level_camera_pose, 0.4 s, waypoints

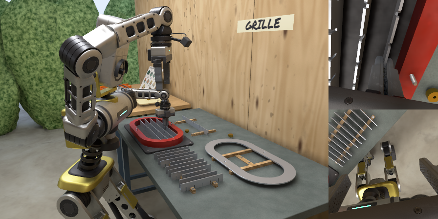R -9 145 846, 0 100 0, -20 0 -98, 110. L -10 533 1505, 0 100 0, 93 0 37, 3. Base. Camera 569, -1 27 96, 100 4 0
R498536462500600500480500402110 L497633626500600500593500537003 B500500500

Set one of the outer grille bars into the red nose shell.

R498536461 L497634626500600500593500537021
